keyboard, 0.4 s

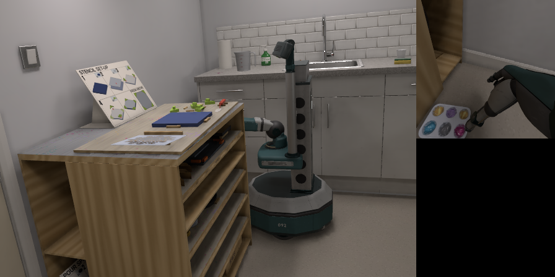R -140 1083 2176, -24 89 -38, -84 1 55, 72, tips 15 -12 123, 15 105 124, 6 43 74. Base. Camera 1227, -3 28 96, 100 9 0

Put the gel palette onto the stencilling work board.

> f51 s46 q5 x1
